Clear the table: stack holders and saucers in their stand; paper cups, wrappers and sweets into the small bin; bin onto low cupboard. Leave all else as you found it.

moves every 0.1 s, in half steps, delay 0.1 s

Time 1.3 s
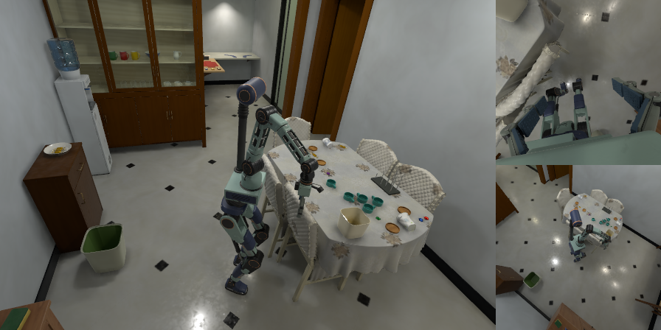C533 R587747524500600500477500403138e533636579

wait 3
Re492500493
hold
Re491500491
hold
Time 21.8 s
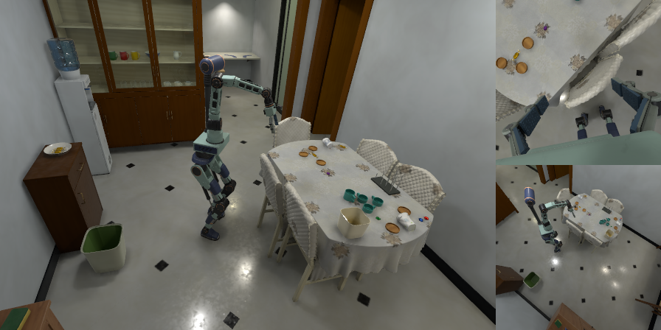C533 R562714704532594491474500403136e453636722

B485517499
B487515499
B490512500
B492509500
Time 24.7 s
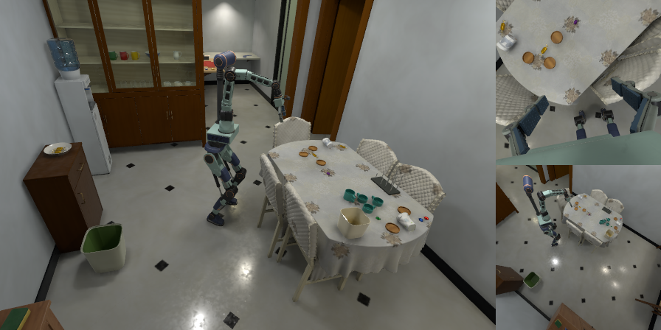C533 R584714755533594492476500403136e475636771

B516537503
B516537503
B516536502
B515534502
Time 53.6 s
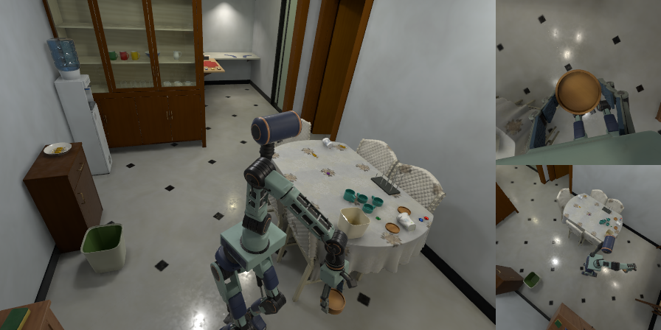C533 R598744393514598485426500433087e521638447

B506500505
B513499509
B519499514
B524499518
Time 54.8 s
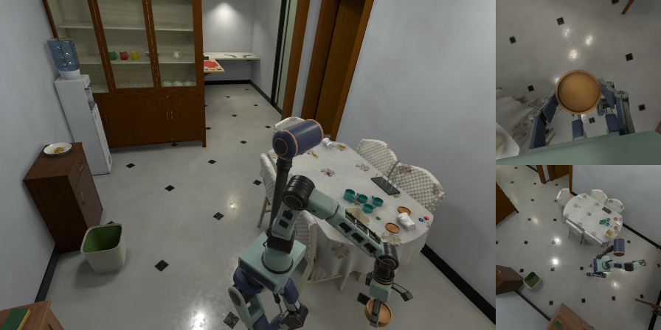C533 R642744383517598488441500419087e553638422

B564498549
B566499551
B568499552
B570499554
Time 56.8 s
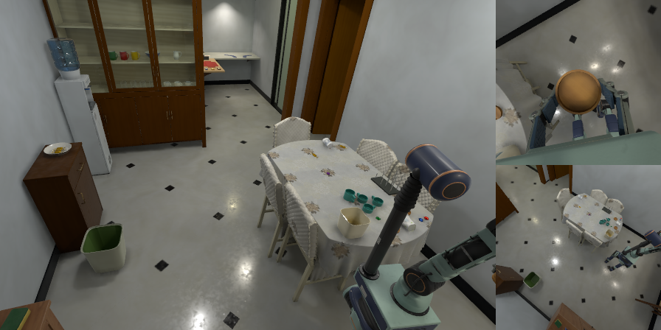C533 R798744425521598503515500401087e707638391

B537499529
B532498525
B527498520
B521499516
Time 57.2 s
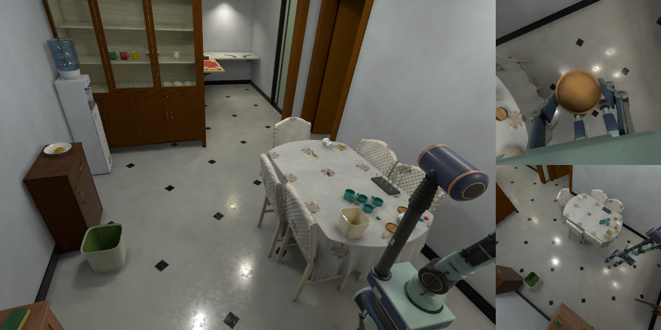C533 R811744437520598505523500403087e725638395

B516500512
B511500508
B505499504
B503498504
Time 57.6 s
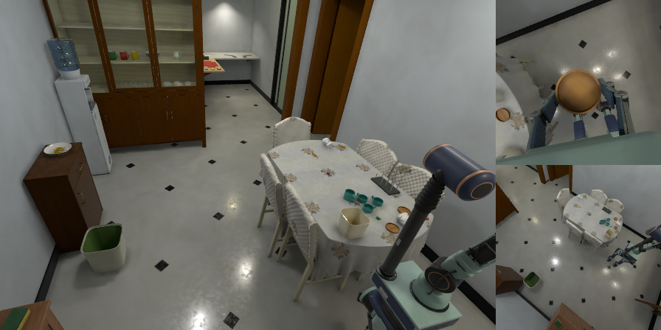C533 R817744441520598506526500403087e733638398

B506495510
B513491518
B520486526
B526482534
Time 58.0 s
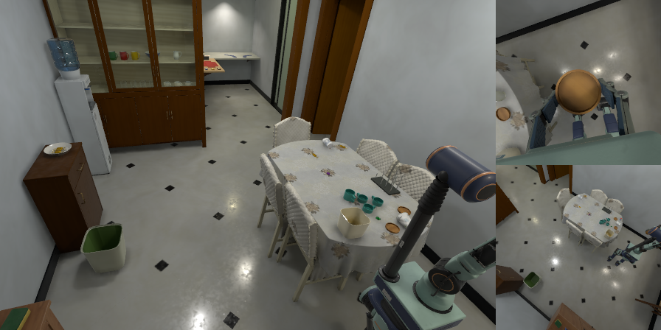C533 R819744444520598507530500405087e737638397

B530479542
B535477548
B540474554
B544472558
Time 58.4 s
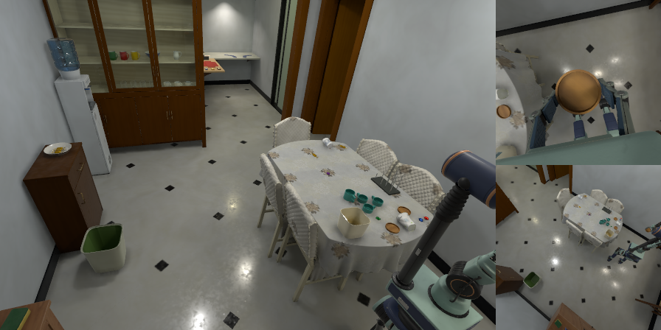C533 R830744454519598509542500409087e753638397

B547470563
B549468567
B551467570
B553466571
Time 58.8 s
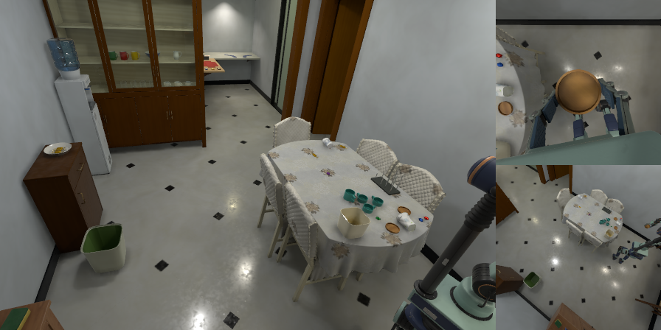C533 R843744471517598513559500419087e778638400

B554466573
B553466572
B553466571
B551467568
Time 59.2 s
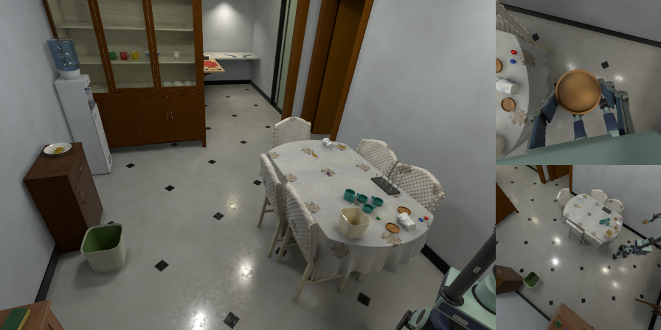C533 R854744493514598516575500434087e806638409

B548469565
B545471562
B542473557
B538475552
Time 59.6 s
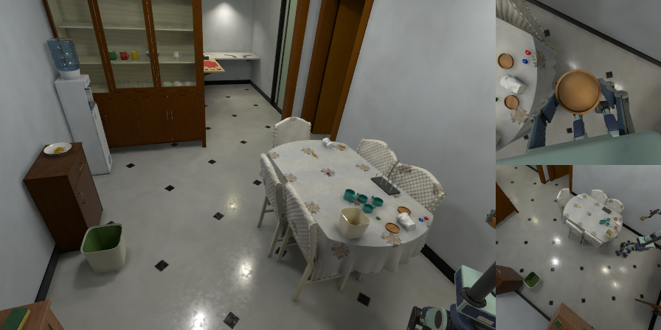C533 R859744514510598518587500450087e829638422

B533478546
B528481539
B522485530
B517488523
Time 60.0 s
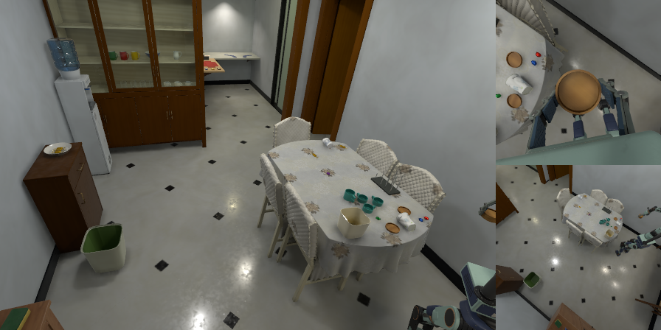C533 R860744528508598519593500462087e843638434

B511492515
B505496507
hold
hold
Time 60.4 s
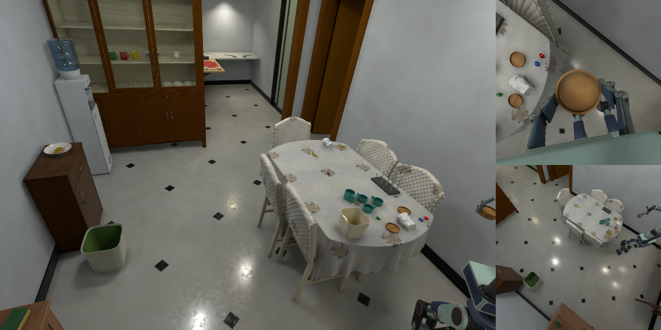C533 R860744532507598520594500466087e848638439

hold
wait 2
B502498503
B506495508
B512491515
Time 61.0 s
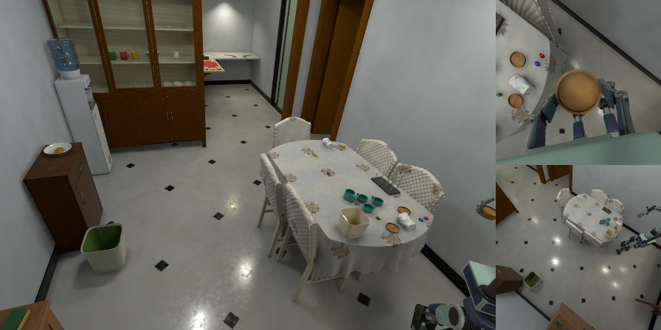C533 R860744532507598520594500466087e848638439

B518487522
B524483529
B529480534
B533476540
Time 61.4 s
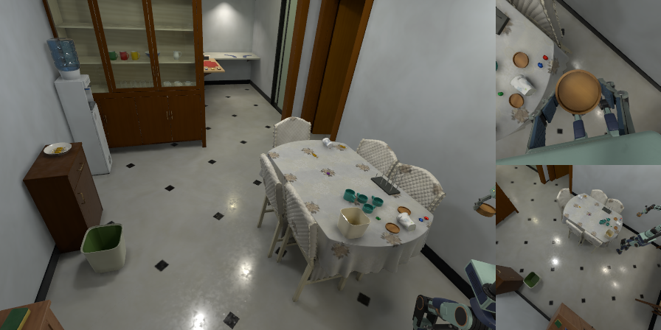C533 R861744540506598520596500472087e854638446

B537473545
B540472549
B544470554
B547468557
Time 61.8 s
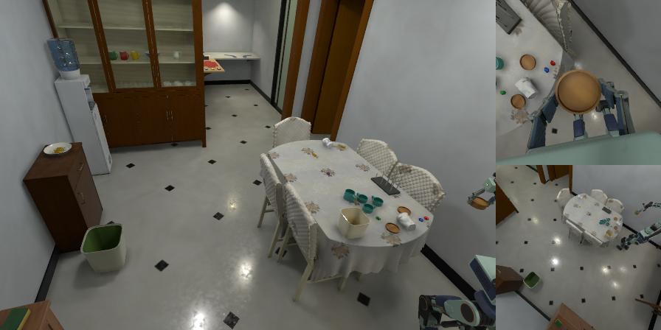C533 R861744556503598521599500485087e867638462

B549466559
B550466560
B551466561
B551465562
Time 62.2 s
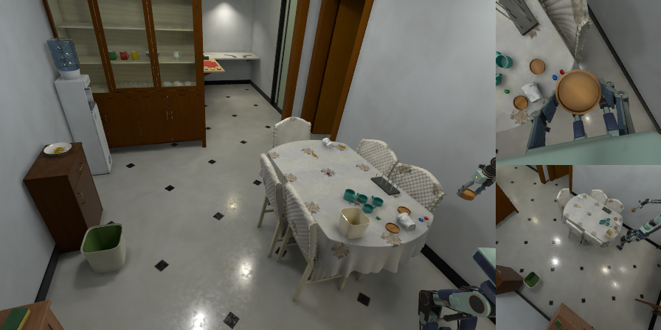C533 R857744576499598521600500503087e880638485

B551465562
B549466560
B548467558
B545469555
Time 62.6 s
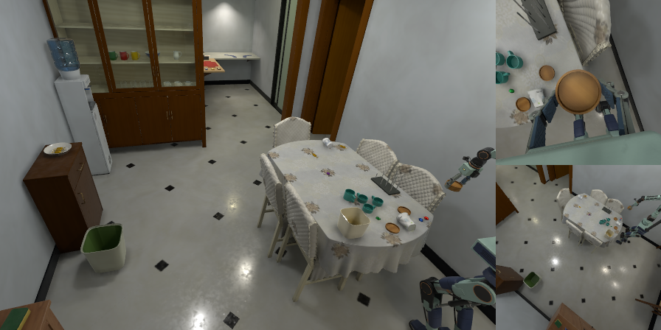C533 R849744597495598520598500521087e889638512

B541471550
B538474546
B534476542
B529479536
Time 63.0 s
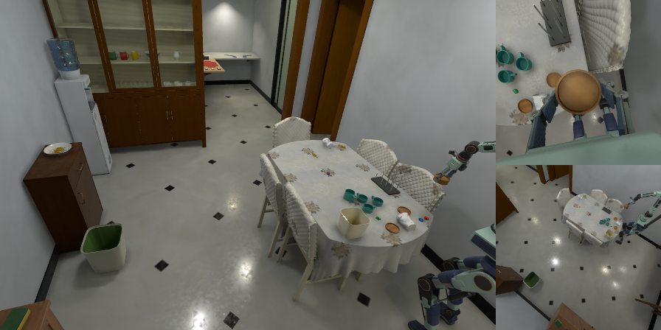C533 R840744613492598520593500536087e892638535

B524482530
B519486523
B514490517
B508494511
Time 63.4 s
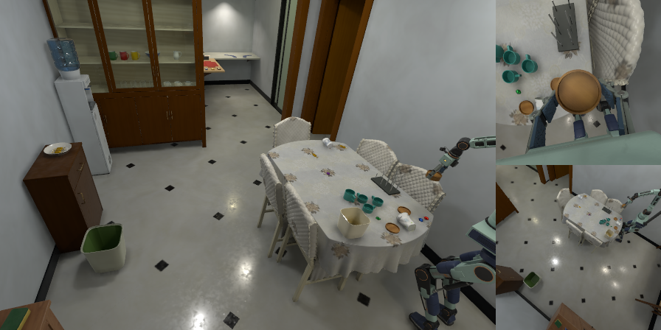C533 R833744622490598519589500545087e892638549

hold
hold
hold
hold
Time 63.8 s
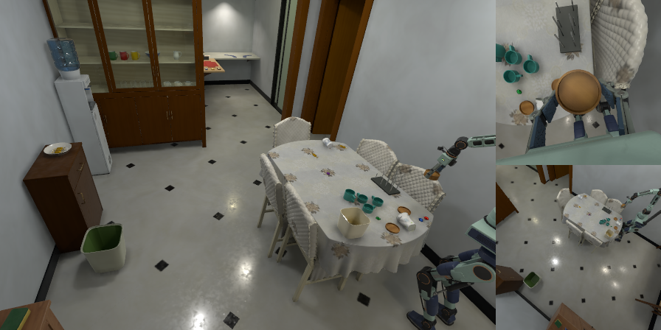C533 R831744623490598518588500547087e892638552

R498500505
R489506523500502500500
R478516548500504500500
R468526570500504500500
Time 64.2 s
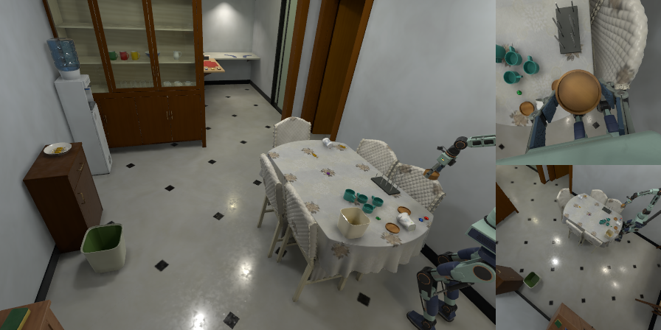C533 R830744625490598519589500546087e892639555

R463528581501506502500
R461530587503508501500e484552598
R460530589503508501500
R460530589503506501500
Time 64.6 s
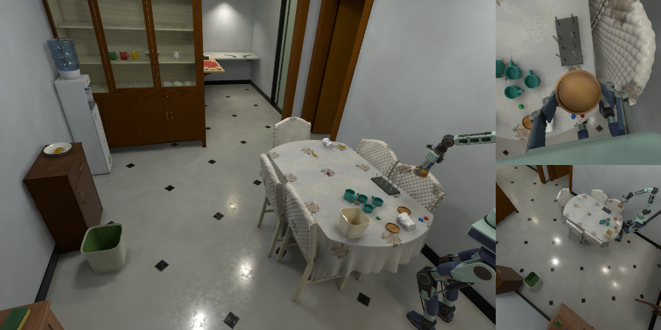C533 R823750642491598518591500542087e890649576

R462528588503506501500
R462528588503506501500
R462528588503508501500
R462528588503508501500e452568558
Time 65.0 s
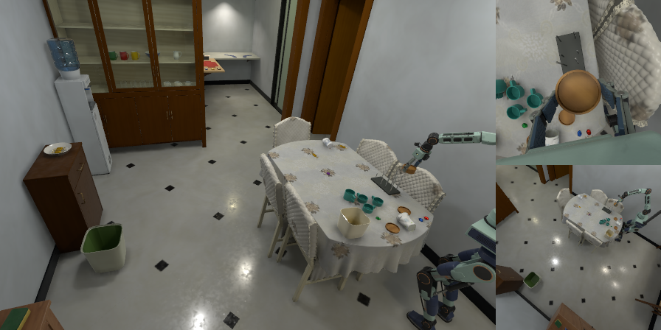C533 R814757661492598518593501538087e882662593

R461528587503506501500e450576554
R460532589503506501500e441582549
R461536587503506501500e435588541
R469544572504506500500e441584534
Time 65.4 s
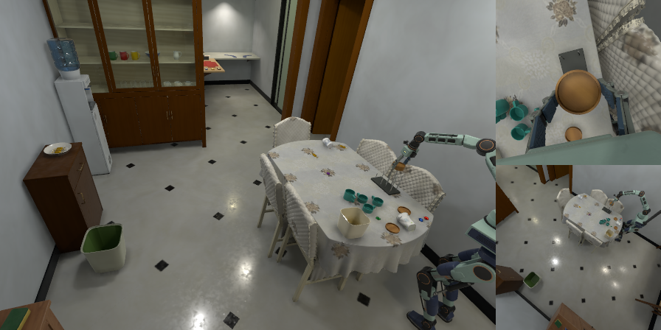C533 R805764680493598518594500533087e869679605

R478554557504504500500e451576523
R485558540503504501500
R489556525
R495550513
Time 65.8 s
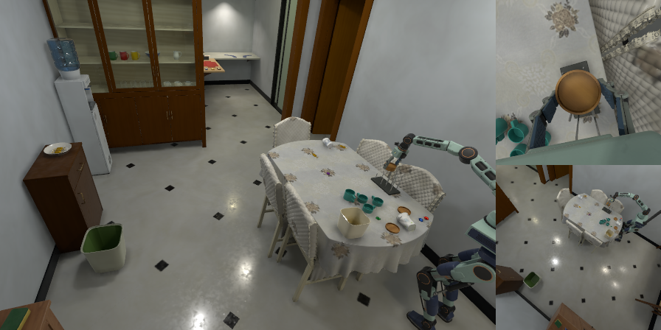C533 R799776692494598519595500530087e857697610

R500544504
R501532502
R501520502
R500508500
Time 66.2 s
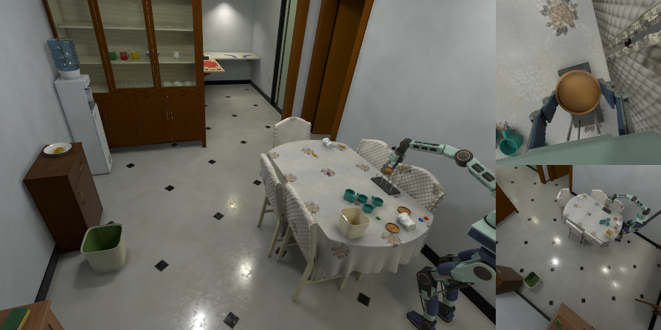C533 R798786694494598520596500530087e856703611

R500502500
hold
R500500500
hold
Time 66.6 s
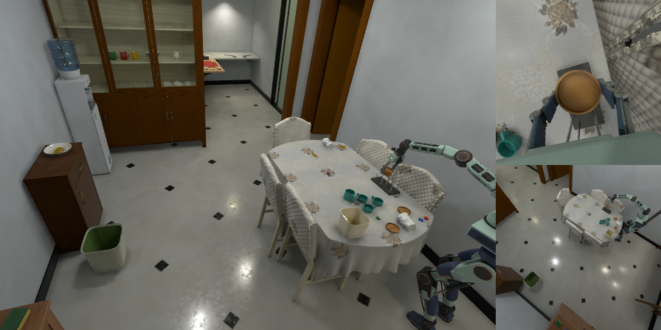C533 R798787694494598520596500530087e856703612

hold
R490502502
R484508503
R486516502
R496520502
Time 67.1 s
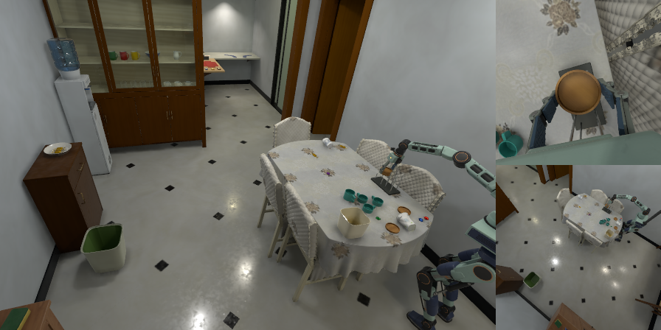C533 R796788694494598520596500530087e853705611

R501526502
R500534500
R500540500
R500542500
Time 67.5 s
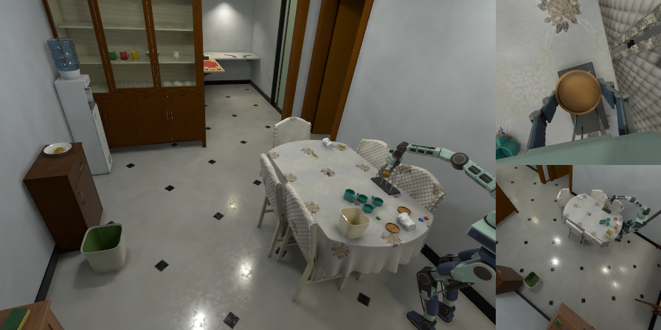C533 R796794694494598520596500530087e852709612

R500546500
R500548500
R500536500
R500524500
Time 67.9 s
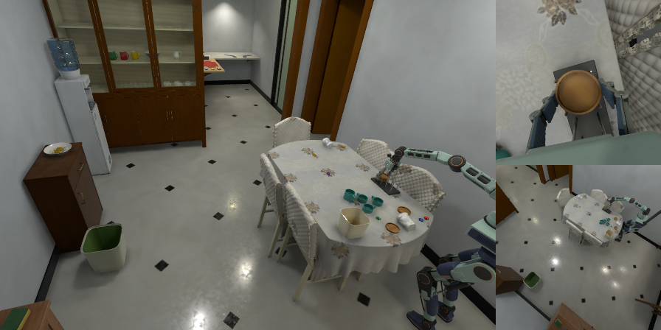C533 R796803694494598520596500530087e851714612

R500512500
R500510500
hold
hold
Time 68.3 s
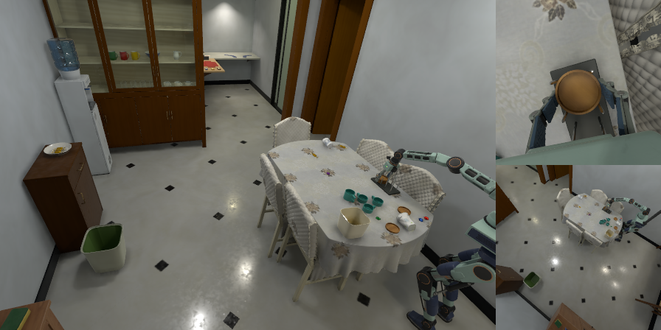C533 R796807694494598520596500530087e851716612

R500502500500500500510
hold
R500502500
hold
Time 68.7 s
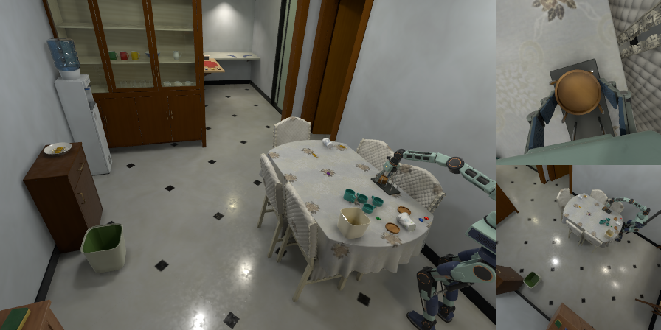C533 R796808694494598520596500530097e851717612

hold
hold
R500466500
R500430500
R500398500e514448496
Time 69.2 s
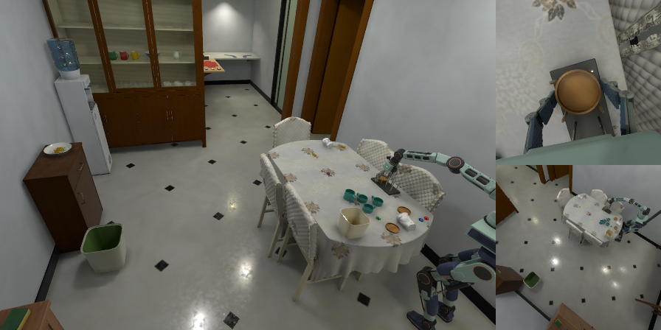C533 R796803694494598520595500530097e852712612

R500388500
R503378501
R498380492
R493398466
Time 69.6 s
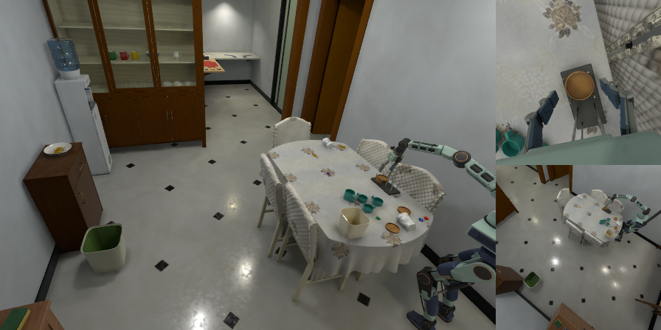C533 R796781694494598520596500530097e853703611

R490424436500502500503
R489470410e546410472
R489510391498502501503e544422471
R493534384497502499500e533432467
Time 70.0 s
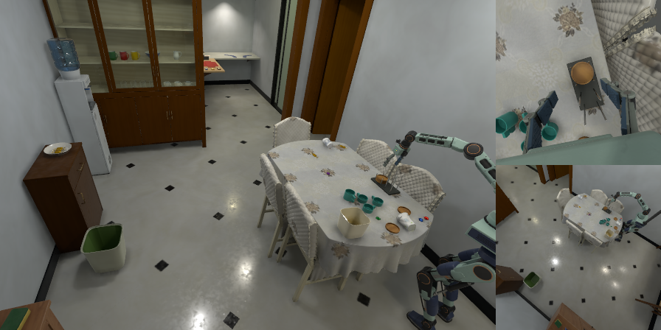C533 R794765682494598521596500529100e860684605

R497534384e523438465
R502534380498502501500e518444463
R510530383498502501503e515448462
R514528383497502499500
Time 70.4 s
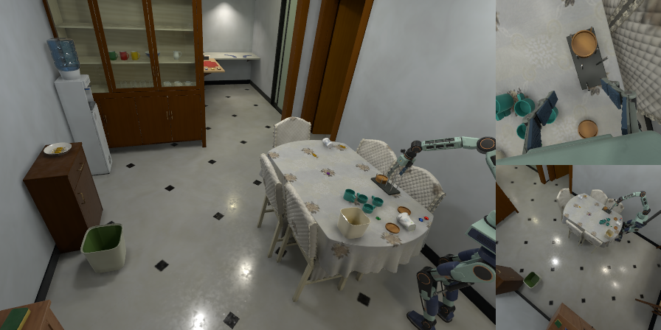C533 R794772656494597522596500527102e866670597

R514526383
R516528382
R520528382497502499503e498462457
R520532387
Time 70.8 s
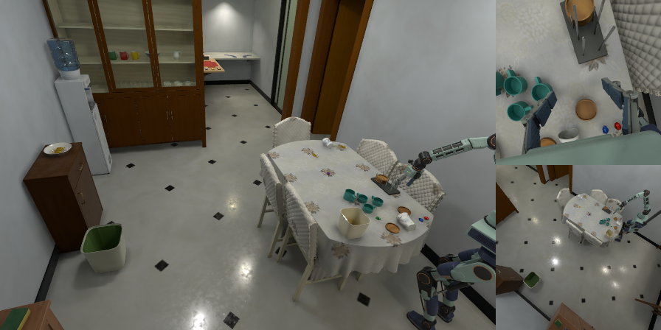C533 R798779631494597522597500526105e866658587

R517542395
R512562422
R508578455
R503576479
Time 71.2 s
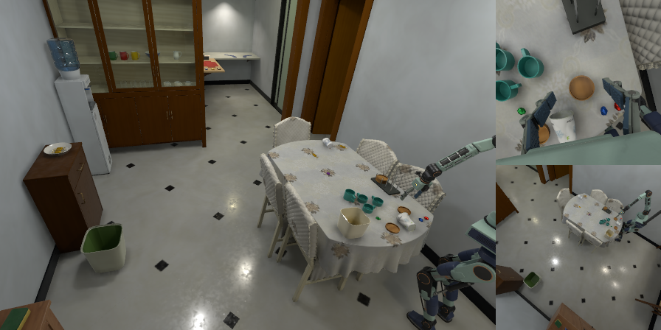C533 R802788609495597522597500525108e861654580

R501558493498500501500e472530524
R502536499
R501520502
R498508501
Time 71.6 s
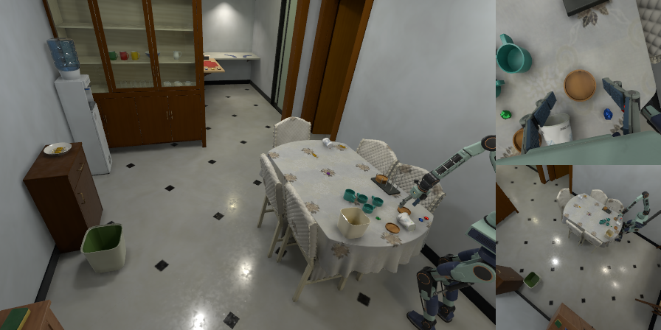C533 R803801607495598520597500525108e854660584

R500504500
hold
R500500500
hold
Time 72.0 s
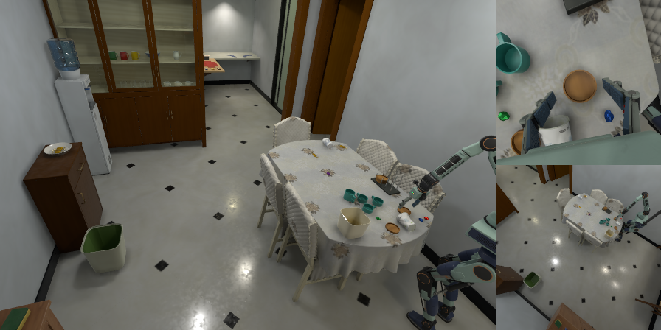C533 R803803607495598520597500525108e853660584

hold
R501518502
R501534502
R503540501499502498500
R501536502500502500475
